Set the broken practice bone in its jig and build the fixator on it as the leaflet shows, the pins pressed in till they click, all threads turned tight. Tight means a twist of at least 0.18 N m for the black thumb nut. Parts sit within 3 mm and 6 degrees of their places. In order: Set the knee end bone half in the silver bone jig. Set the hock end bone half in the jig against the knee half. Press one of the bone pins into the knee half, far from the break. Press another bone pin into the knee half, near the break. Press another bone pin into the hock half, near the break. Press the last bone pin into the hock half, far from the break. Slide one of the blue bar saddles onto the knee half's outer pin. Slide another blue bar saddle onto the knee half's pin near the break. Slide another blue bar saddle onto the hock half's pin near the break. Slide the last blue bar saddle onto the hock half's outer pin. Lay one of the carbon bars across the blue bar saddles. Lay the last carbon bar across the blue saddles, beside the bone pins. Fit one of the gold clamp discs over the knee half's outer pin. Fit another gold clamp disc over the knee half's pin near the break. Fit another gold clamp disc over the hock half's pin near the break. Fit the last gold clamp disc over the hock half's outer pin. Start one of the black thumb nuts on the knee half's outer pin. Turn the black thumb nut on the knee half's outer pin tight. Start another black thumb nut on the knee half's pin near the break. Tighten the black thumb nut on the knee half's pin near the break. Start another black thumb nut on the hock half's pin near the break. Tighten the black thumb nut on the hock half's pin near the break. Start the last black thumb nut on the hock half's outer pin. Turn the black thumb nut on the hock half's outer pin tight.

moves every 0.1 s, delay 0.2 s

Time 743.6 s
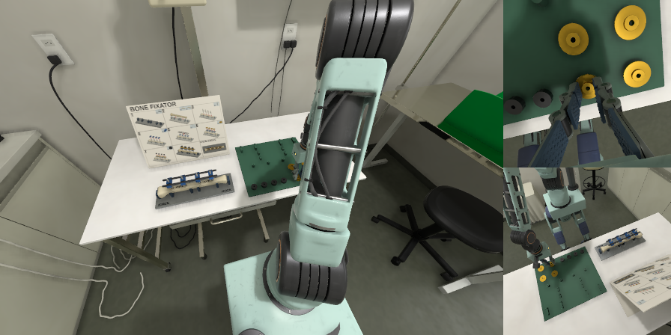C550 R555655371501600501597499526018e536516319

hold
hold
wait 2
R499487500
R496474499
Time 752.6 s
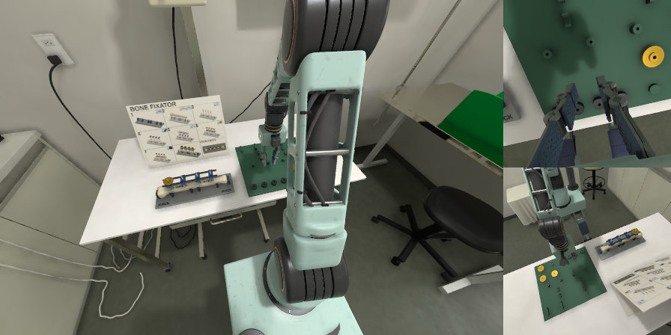C550 R526641380500600500597500526032e526513316

R543511512
R535509510
R524506507
R515503504
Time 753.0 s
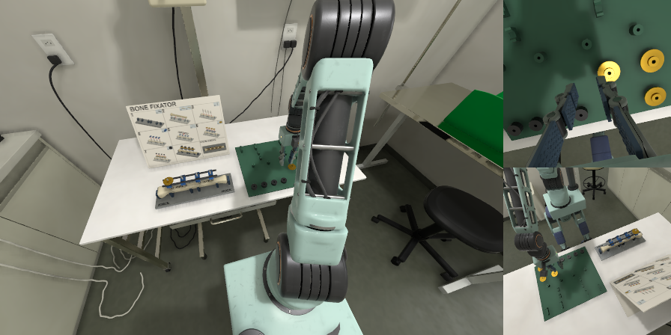C550 R545646386500600500597500526032e534518322

R507502502
hold
hold
hold
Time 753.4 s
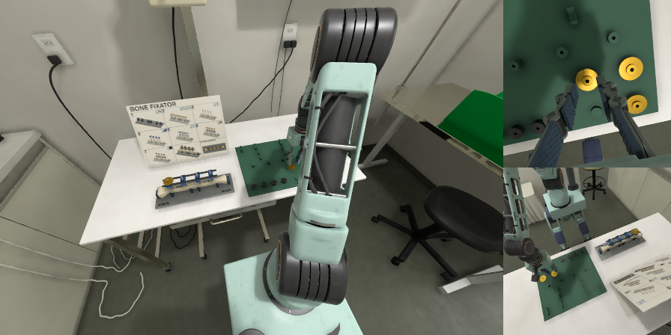C550 R551648388500600501597500526032e536520323

R499507500499500500500
R499514500
R500515500
R500512499
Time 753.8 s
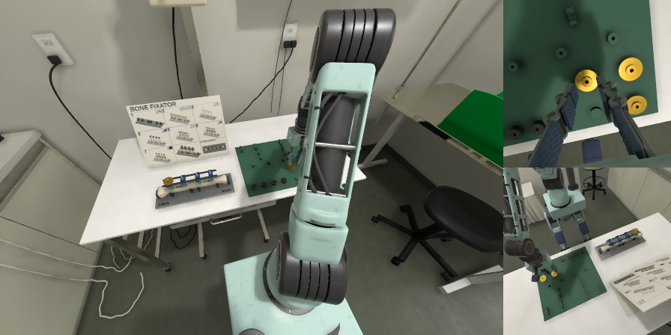C550 R551650388500600500597500526032e536521325

R500508500
R500505500
R500503500
hold
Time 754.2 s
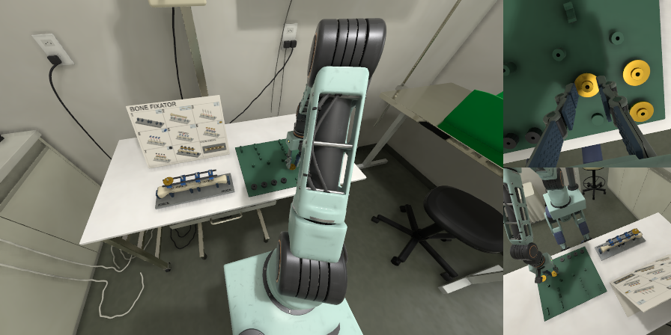C550 R551654388500600500597500526032e536523327

hold
R500501500500500500490
R500501500500500500490
R500501500500500500490
